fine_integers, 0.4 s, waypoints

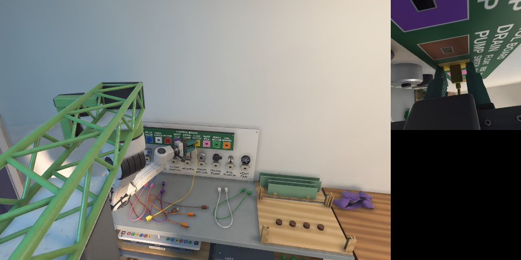R 882 -257 255, 54 -84 0, 0 0 100, 30. Base. Camera -387 -212 930, 91 -4 -42, -4 -100 0
88213,-25707,25499,15209,4485,4492,2977,0,0,0

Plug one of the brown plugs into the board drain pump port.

73347,-20730,28470,16896,2257,5823,2978,1,0,2
